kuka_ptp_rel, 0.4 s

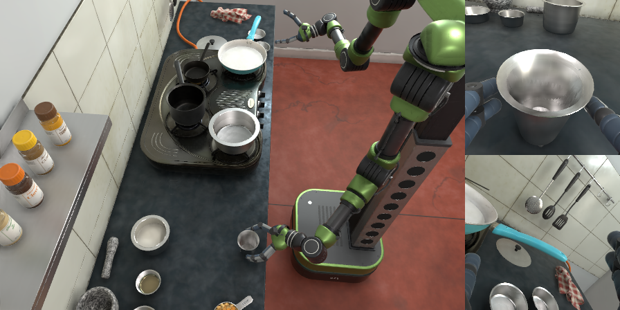R joints 78 11 77 66 -94 -42, 402 -665 133, 97 -24 5, -21 -70 68, 126, tips 0 -75 145, 12 74 147, -12 74 147. L joints 52 -5 76 74 -82 -1, 489 430 -27, 91 12 -40, 13 -99 0, 86, tips 0 52 146, 12 -50 147, -12 -51 147. Torso joints 766. Camera 499 973 1226, 6 -60 -80, -100 -9 0

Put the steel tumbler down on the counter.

L: PTP_REL {A1 6.07, A2 -6.24, A3 12.02, A4 -1.85, A5 -7.33, A6 3.77}
L: GRIP(114.4)
L: SET_thumb({thumb_x 0.0, thumb_y 6.6, thumb_z 0.1})
L: SET_index({index_x 0.0, index_y -6.4, index_z 0.0})
L: SET_middle({middle_x 0.0, middle_y -6.6, middle_z 0.0})
